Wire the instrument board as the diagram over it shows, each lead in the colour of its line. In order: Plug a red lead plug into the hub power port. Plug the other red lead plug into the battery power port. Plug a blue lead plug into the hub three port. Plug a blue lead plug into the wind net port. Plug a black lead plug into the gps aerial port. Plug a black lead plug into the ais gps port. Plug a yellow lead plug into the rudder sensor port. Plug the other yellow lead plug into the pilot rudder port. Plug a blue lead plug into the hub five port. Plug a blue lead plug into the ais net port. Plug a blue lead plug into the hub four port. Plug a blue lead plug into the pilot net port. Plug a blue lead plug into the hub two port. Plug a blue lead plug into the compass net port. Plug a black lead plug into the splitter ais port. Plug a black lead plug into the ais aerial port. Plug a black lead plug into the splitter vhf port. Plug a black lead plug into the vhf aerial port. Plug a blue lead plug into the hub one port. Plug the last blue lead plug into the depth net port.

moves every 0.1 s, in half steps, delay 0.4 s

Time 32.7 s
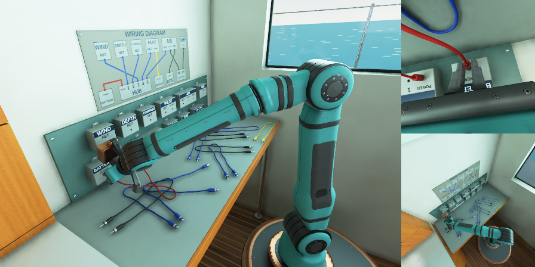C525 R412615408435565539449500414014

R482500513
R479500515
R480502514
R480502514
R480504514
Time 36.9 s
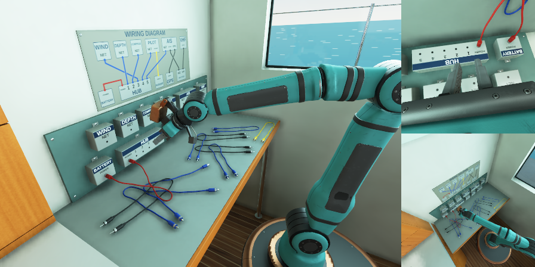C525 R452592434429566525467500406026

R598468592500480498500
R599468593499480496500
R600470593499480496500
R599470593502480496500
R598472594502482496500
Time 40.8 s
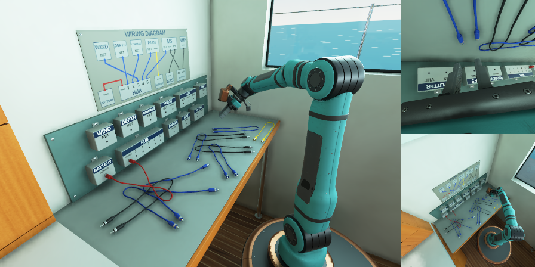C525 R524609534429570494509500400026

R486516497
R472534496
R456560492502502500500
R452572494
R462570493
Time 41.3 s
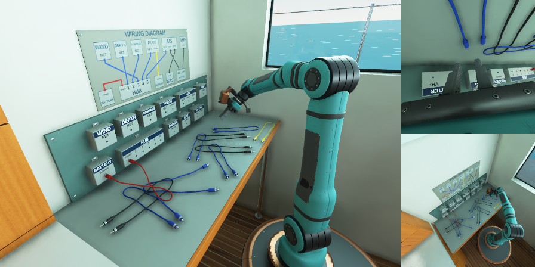C525 R524612536429570494508500400026

R476560494500502500500
R490536497
R496518496
hold
R500498496500500500474
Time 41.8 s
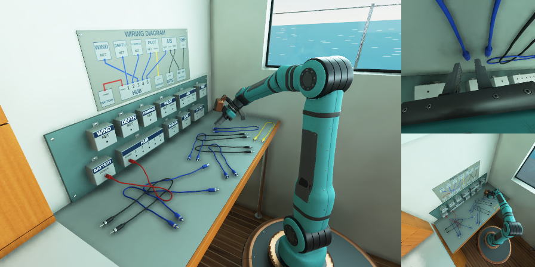C525 R517623535429571495508500400026

hold
hold
hold
hold
hold
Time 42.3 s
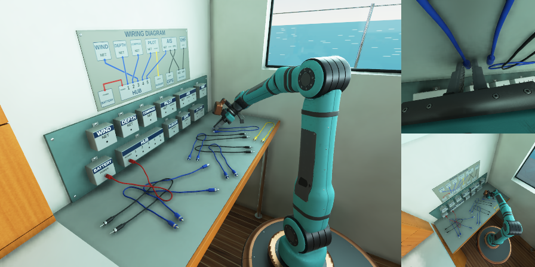C525 R516628535429570495507500400012

R494470494
R487440485500502500500
R474404470500506500500
R465388454502512500500
R450392433502516500500
R438408415502518500500
R428436401500520500500
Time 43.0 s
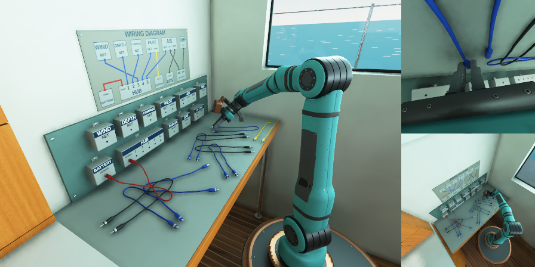C525 R515623534429571495507500400011

R423460392500522502500
R420480387500524502500
R420494383500526502500
R418500382500526502500
R419504382500526500500
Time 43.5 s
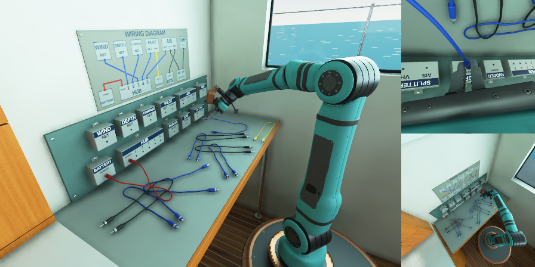C525 R503605519430571504495500400011

R420506382500526500500
R419504382500526500500
R418504382500526502500
R419504382501524502500
R419506384501524502500
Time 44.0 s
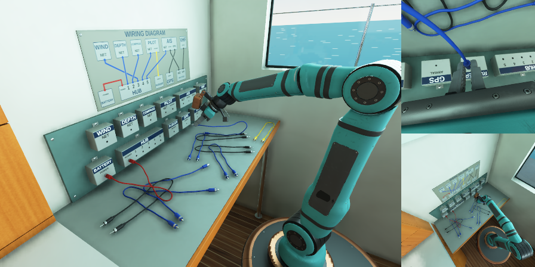C525 R487605496431571516477500403011

R418506384499522503500
R413508389499520503500
R405514398499518503500
R394526420498516501500
R389536447498512501500
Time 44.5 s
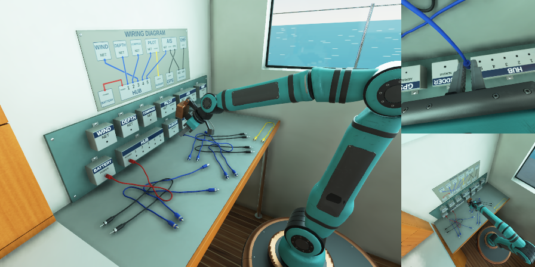C525 R470606473436571529460501408011

R403540480500508500500
R426536503
R458522511
hold
hold
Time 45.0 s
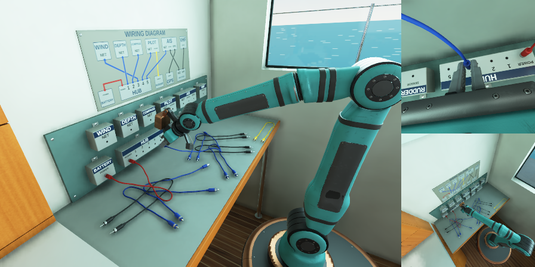C525 R450611457439571536450500414011

R501498502
hold
hold
hold
hold
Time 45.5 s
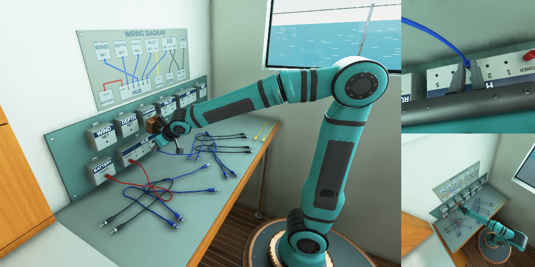C525 R443615458439570537449501414011

R503496501
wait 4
R499498503498500501500
R494496506
R491496508
R488496507
R488496507
R488496507
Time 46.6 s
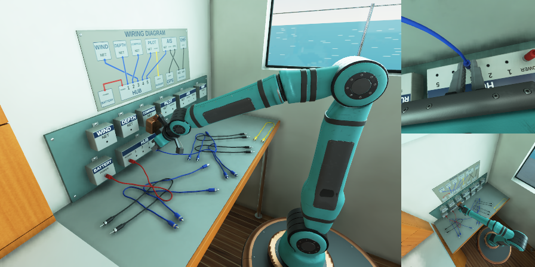C525 R442615458439571537449501414011

R488496507
R488498507
R485500509
R483500510
R481502511
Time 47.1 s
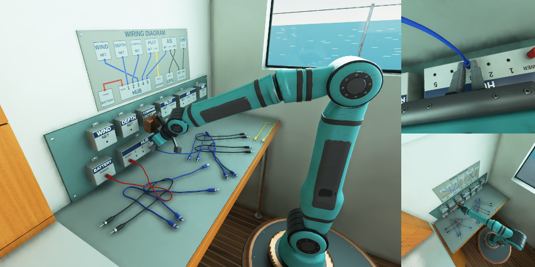C525 R440615459439571536449500414011

R502498499501500502500
hold
hold
hold
hold
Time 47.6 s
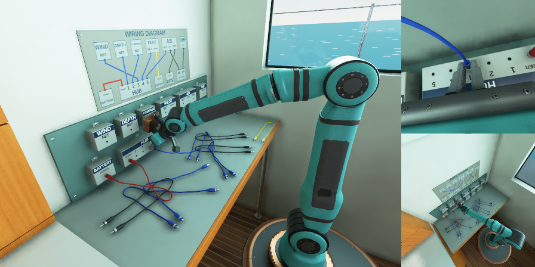C525 R438615460440571536449500414011

hold
R506496499501500502500
hold
hold
hold
hold
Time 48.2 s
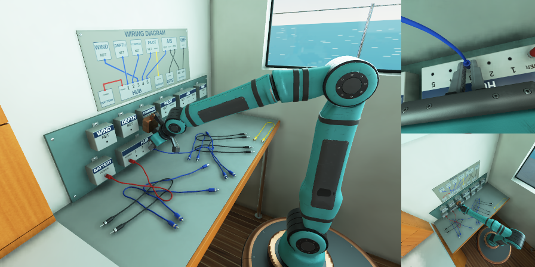C525 R438615460439571536449500414011

R504496500499502498513
hold
hold
R502496499500500500500
R503494498
R521478488
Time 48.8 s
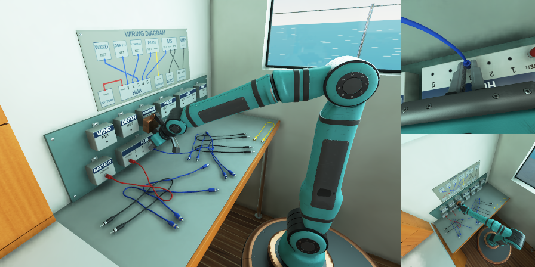C525 R438615460439570537449500414011

R543456479
R572434475500496500500
R593418479500492500500
R606418494498484501500
R614422512500478500500
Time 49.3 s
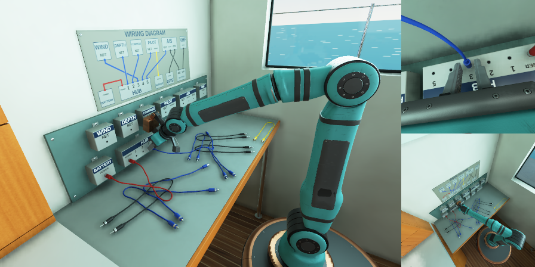C525 R439614460439571537448500414024

R619430528500472500500
R619438538500470500500
R618444544500466500500
R618446548500464500500
R619448550500464500500
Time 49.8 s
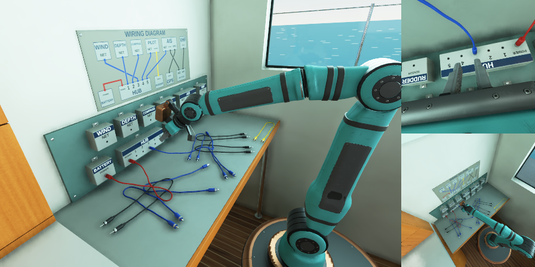C525 R456600457437571532454500411024

R618446551500464500500
R619448553500464500500
R619448553500466500500
R619448555502468500500
R618450553502470498500
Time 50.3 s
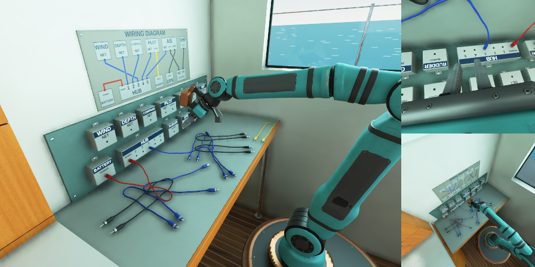C525 R480589466431571517475499403024

R605456546500476498500
R587464539500482498500
R555478525500488498500
R532488511500494498500
hold
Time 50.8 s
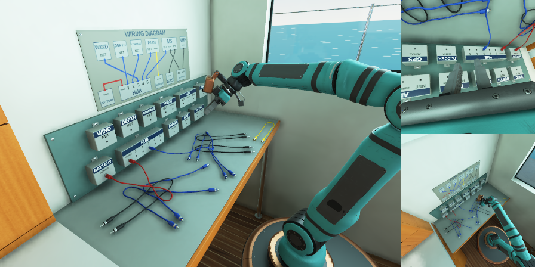C525 R501580476429570502496500400024

hold
hold
hold
hold
hold
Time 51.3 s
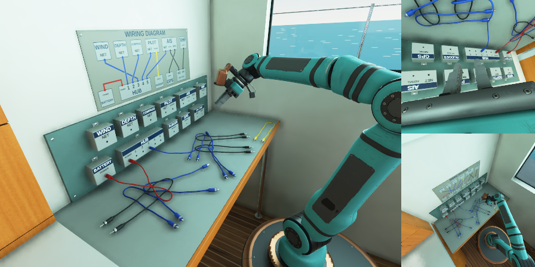C525 R515574482429570495507500400024

hold
R500498498
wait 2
R497514516500514500500
R494528534500530500500
R489544549500548500500
R487550556502560500500
R487552557502568500500
R487552554502572500500
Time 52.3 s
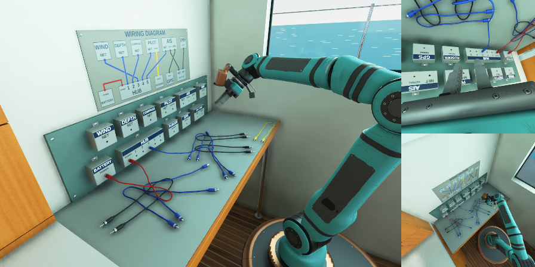C525 R515575483430571497504500400024

R487552552502574500500
R489552548502574499500
R490550544503570501500
R490548538501566502500
R490546537501564502500
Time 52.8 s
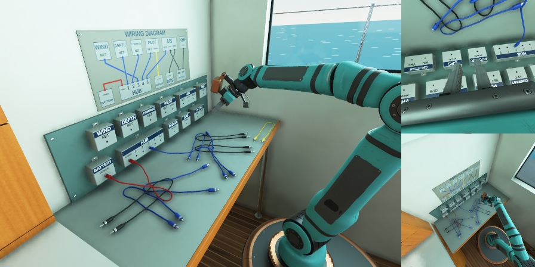C525 R512585494435571526463500407024

R491548535501562502500
R491552536503562500500
R491558537503562500500
R490564537503560499500
R491562536502548501500
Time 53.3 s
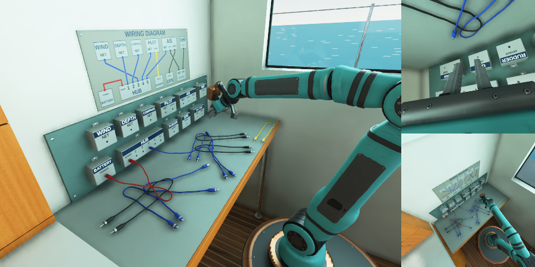C525 R510596503454572552425500434024

R492554532502534501500
R496536522
hold
hold
R502498499500502500500
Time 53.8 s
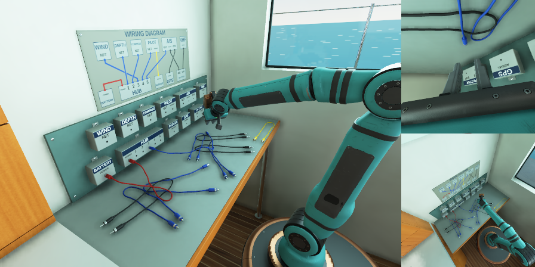C525 R507608510477571567405500468024

hold
hold
hold
R497512512500500500497
R493530525
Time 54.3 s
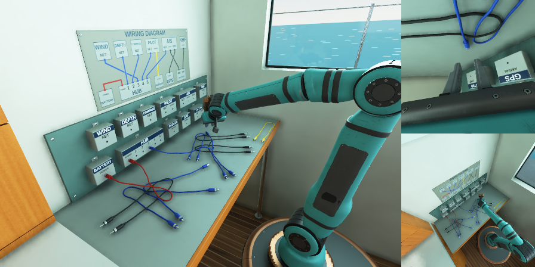C525 R507612512481571568404500473024

R489554541
R487566546
R489564539
R493554525
R499534510
R505516504
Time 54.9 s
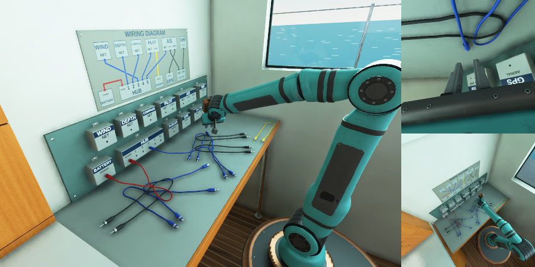C525 R506616515482571568404500474021

R510502503
R512498501
R512498501
R508500500
R504504499
